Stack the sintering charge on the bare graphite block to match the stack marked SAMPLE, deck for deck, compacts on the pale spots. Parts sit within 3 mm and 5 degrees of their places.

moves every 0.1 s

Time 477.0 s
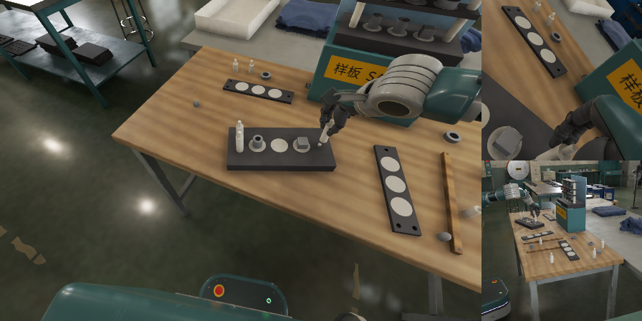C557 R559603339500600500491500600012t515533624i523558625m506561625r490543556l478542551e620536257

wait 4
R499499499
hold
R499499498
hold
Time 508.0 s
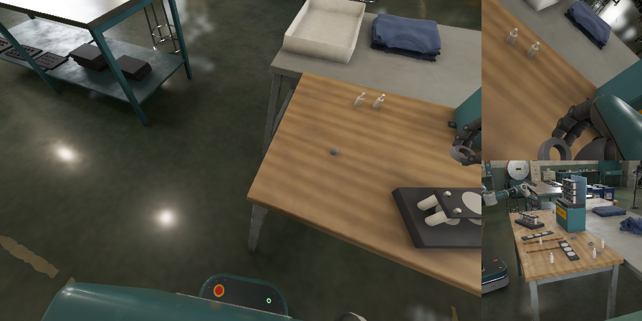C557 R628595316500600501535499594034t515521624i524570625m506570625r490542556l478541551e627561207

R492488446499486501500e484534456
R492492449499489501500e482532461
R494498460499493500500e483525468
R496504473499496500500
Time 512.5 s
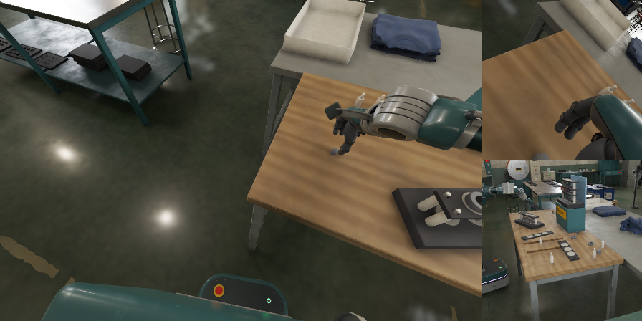C557 R571613337500600500517500599055t515512625i524581625m507581625r490540566l479539559e623545253

R500507499t500506500i500494500m500494500
R501515500t500511500i500489500m500489500e499503503
R501521500t500504500i500498500m500498500
R500521499t501511498i499495499m500496498r500500498l500500498
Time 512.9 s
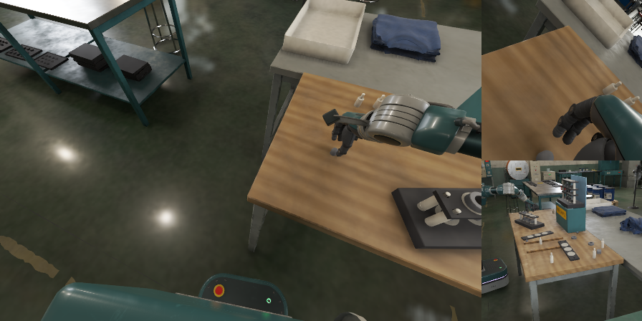C557 R571619338500600500517500599040t515519625i524574625m507574625r490540566l479539559e623547254

R499518498t500502500i500497500m500497500r500500501l500499500
R499513499t500499500i500498500m500498500r500500501l500500501
R499507500t500505499i500497500m500497500r500501500l501500500
Rt500501500i500499500m500498500r500501500l500500501
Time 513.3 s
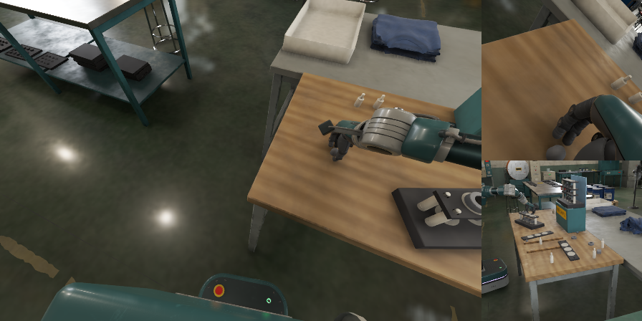C557 R571625337499600500517500599035t515522624i524572625m507572625r490540566l479539559e623549256

R499499499500499499500t500505500i500497500m500497500r500500499l500500499
Rt500498501i500500501m500500501r500499500l500500501
Ri500500501
Rt500501500i500497500m500498500
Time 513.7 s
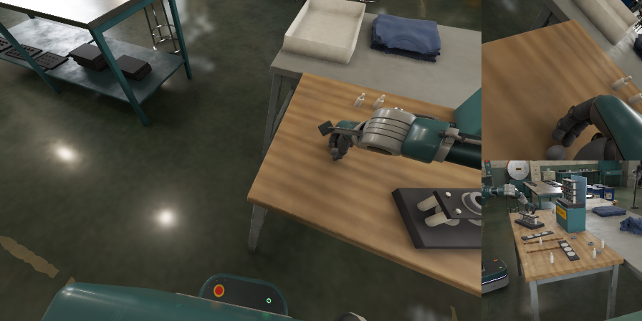C557 R571625337500600500516500599032t515524624i524570626m507570626r490540566l479539560e623549256

Rt500505500i500493499m500494500
Ri500493499
Rt500504500i500494500m500495500
Rt500504500i500496500m500494500
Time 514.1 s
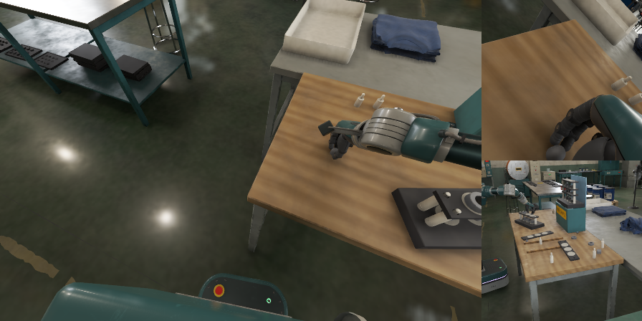C557 R571625337500600500516500599019t515529624i524562625m507563626r490540566l479539560e623549256

Rt500504500i500495500m500494500
Rt500504500i500495500m500494500
Rt499500500i500495500m500499500
R499500499t500503499i500499500m500498499
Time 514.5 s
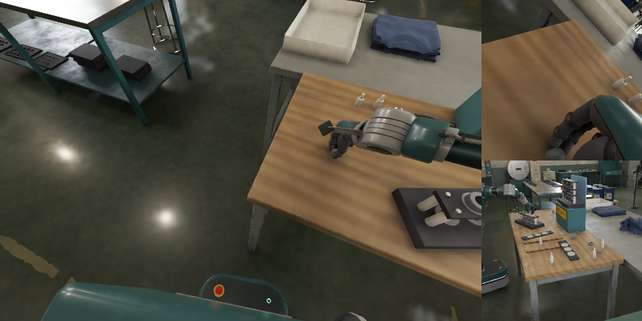C557 R571625337500600500516500599014t515530625i524558626m507560626r490540566l479539560e623549256

Rt501509498i499498499m499496498r500501499l500500498
Rt501514496i499496498m499494497r500500497
Rt501515496i499495498m499493497l501500497
R500499499i499493498m500492497r500500497
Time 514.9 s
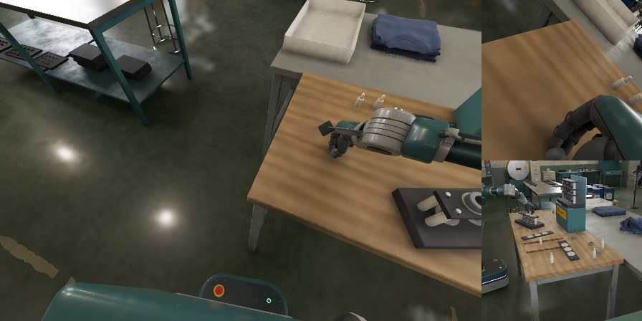C557 R571625337500600500516500599011t515533624i524558625m506559626r490540563l479539557e623549256

R505496495r500500497l501501497
R511491490r500500497
R521485483501502500500r500500497l500500498
R528480477500504501500r500500497l500500498
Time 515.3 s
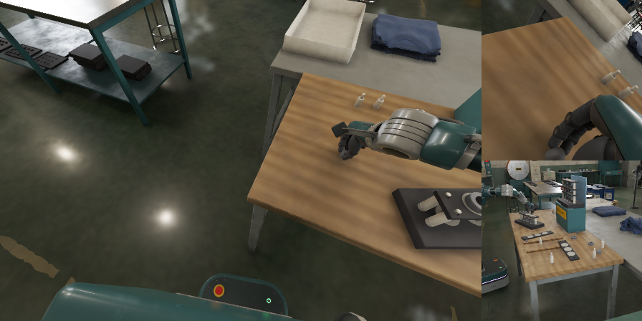C557 R576622334500600500517500599011t515532625i524558626m506559626r490540560l479540555e625549248

R533477473500506501500
R535476472500508500500r500501498l500501498
R537475472500510499500
R537475472499511500500
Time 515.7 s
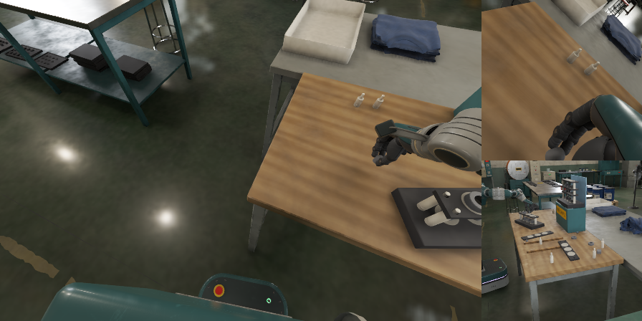C557 R594611321500600501530499595011t515532625i524558626m506559626r490541557l479541552e629553228

R537475472499510500500r499501499l500501499
R537475472499510500500
R537475472500510500500e493520461
R537475472500510500500r500502499e493522464
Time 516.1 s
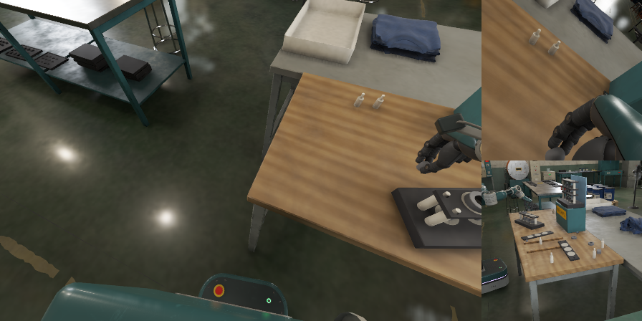C557 R608601311499600501542500591011t515532625i524558626m506559626r490541557l478542552e628560210

R538476472500510500500e492520469
R538477471499511499500e492518474
R538479470499511499500e491518478
R539481471499510500500
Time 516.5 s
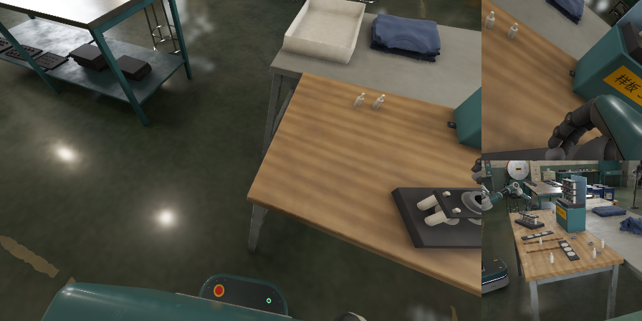C557 R627591298500600501557500582011t515532625i524558626m506559626r490543556l478542551e624568199

R539489471499508500500
R536498473499507500500
R524508481500505499500
R512514490
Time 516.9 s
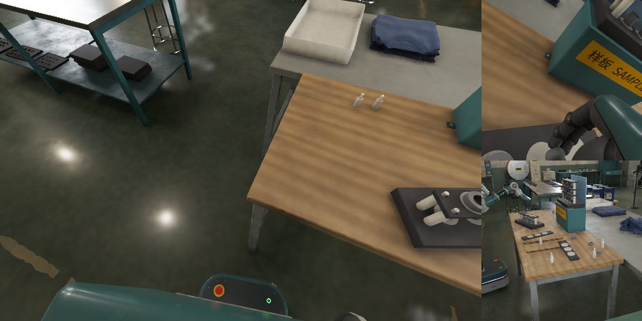C557 R640592289499600501564500577011t515532625i524558626m506559626r490543556l478542551e620573192

R503511497
hold
hold
hold
hold
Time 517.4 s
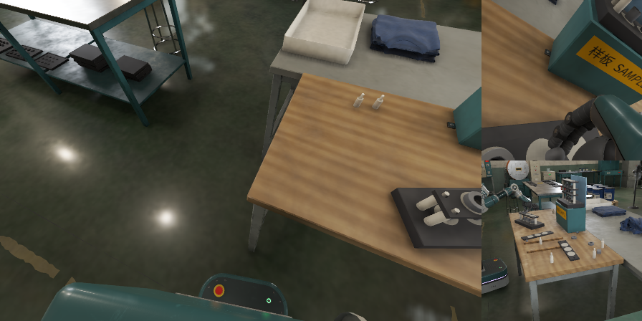C557 R641594288500600500564500577011t515532625i524558626m506559626r490543556l478542551e619574190

R499508501e499504500
R500515503e499504499
R500516502e498503497
R500511501e499500499
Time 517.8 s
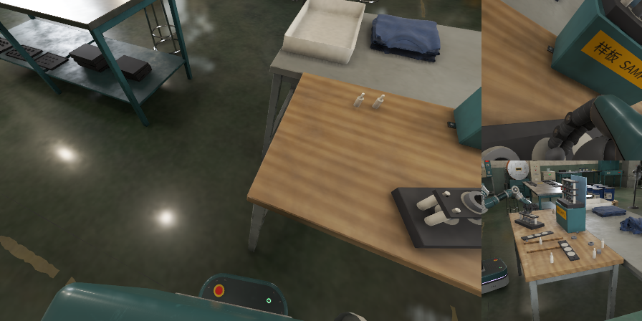C557 R641599289500600500564500577011t515532625i524558626m506559626r490543556l478542551e619574190

R499505500e499501498
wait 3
R499502499t500507498i499497499m500496499
Rt500501500i500500501m500499500
Rt500499500i500501500m500501500
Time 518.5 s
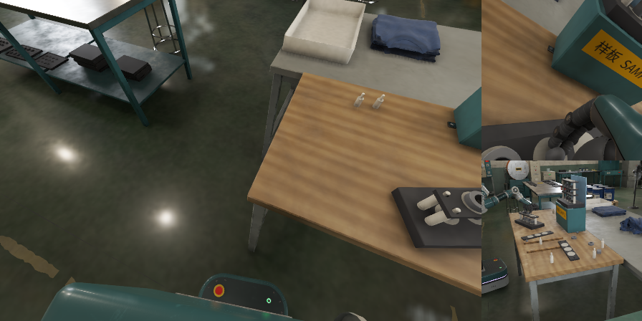C557 R641599289500600501564499577012t515532625i524558626m507559626r490543556l478542551e619574189

Rt500499500i500502500m500502500
R499500500t500498499i500502499m500502499
R498497500t500498500i500503500m500503500
R498490501t500492500i500510500m500509500r500499504l500499501
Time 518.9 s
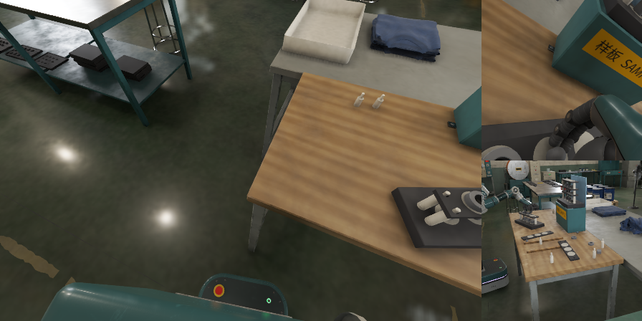C557 R641599289500600500564500577019t515529624i524561626m507563626r490543556l478542551e619574189

R498483504t500492500i500511500m500509500l501497503
R496480518500501500500t500495500r500498507l501498505
R493482534r500500504
R491489546499503500500i499500500r500501503l500500503
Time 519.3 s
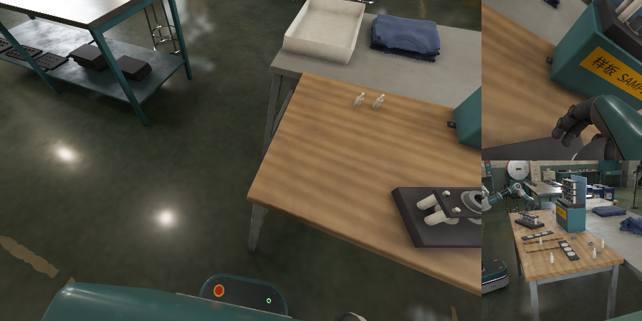C557 R639592299500600500565500576034t515522625i524571626m507571626r490541563l479539556e623568197

R490496551500504500500r500500502
R489501552500504499500l500500502
R489503552500505499500
R489504552500505499500r500499501l500500502
